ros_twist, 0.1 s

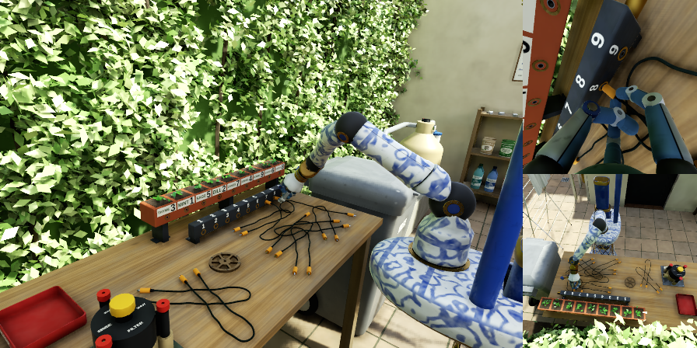R 707 -140 50, 64 -2 -77, -77 3 -64, 25, tips 0 29 102, 11 12 146, -6 14 144. Base. Camera -16 976 602, 56 -76 -32, -79 -61 4

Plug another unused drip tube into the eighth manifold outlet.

twist: {linear: {x: 0.030, y: 0.003, z: 0.015}, angular: {x: 0.00, y: 0.00, z: 0.00}}
gripper: {position: 0.015}
thumb: {thumb_x: 0.000, thumb_y: 0.000, thumb_z: 0.000}
index: {index_x: 0.000, index_y: 0.000, index_z: 0.000}
middle: {middle_x: 0.000, middle_y: 0.000, middle_z: 0.000}
cmd_vel: {linear: {x: -0.003, y: 0.000}, angular: {z: -0.01}}
